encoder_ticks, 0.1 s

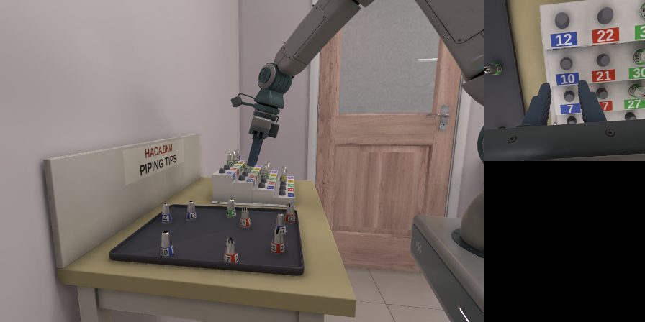R joints 35 24 9 107 9 38 -42, 538 -218 117, 26 4 -97, 14 -99 0, 33. Torso joints 527. Camera 336 484 233, 31 -94 -16, -95 -31 -1
2451,2319,2149,3262,2148,2478,1571,33,527

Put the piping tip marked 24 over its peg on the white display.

2385,2308,2149,3312,2138,2430,1640,33,527
